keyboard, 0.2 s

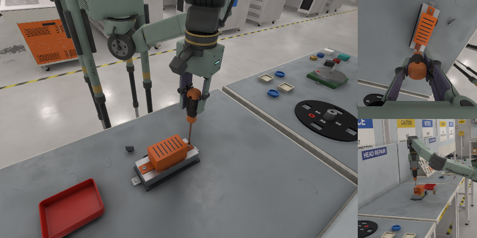R 48 281 371, 0 100 0, -80 0 60, 31. Base. Camera 499, 3 67 74, 100 -4 0

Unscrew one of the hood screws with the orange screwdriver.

> a1 w1 e25 x31
